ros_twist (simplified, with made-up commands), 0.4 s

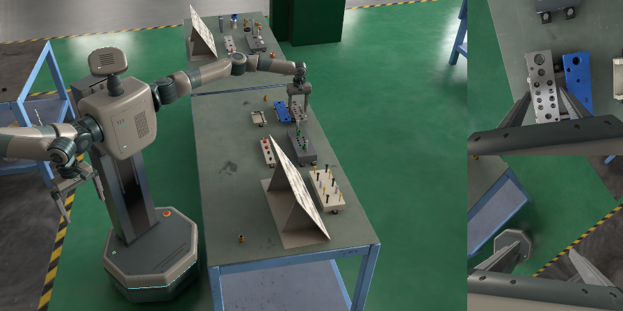R 423 -427 310, 0 0 -100, 0 -100 0, 128. L 397 895 29, 0 0 -100, -66 -75 0, 77. Base. Camera 1548 -792 1360, -55 55 -63, 73 68 -5

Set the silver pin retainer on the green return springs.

right_twist: {linear: {x: 0.000, y: 0.000, z: 0.000}, angular: {x: 0.00, y: 0.00, z: 0.00}}
right_gripper: {position: 0.128}
left_twist: {linear: {x: 0.000, y: 0.000, z: 0.007}, angular: {x: -0.01, y: 0.00, z: 0.00}}
left_gripper: {position: 0.047}
cmd_vel: {linear: {x: 0.000, y: 0.000}, angular: {z: 0.000}}
